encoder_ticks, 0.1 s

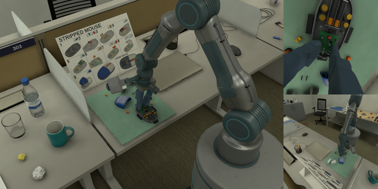R joints -11 31 119 20 29 -7, 490 134 35, 1 17 -99, -1 99 17, 22. Torso joints 84. Base. Camera -283 645 981, 60 -41 -69, -58 -81 -3
1918,2402,3402,2274,2377,1973,22,84,0,0,2048

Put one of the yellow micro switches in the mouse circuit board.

1919,2383,3396,2263,2404,1981,22,84,0,0,2048
